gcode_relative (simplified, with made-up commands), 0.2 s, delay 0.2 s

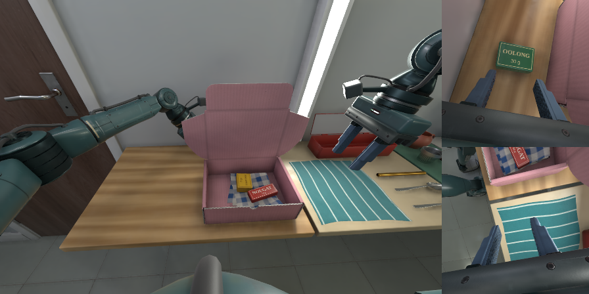R 370 -310 184, 0 21 -98, 100 1 0, 46. L 581 9 73, -2 -59 -80, -100 -4 6, 59. Base. Camera 116 -5 423, 79 -5 -61, -6 -100 0

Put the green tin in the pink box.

T2 G91 G1 X0.0 Y0.0 Z0.0 A0.0 B0.0 C0.0 S53.0
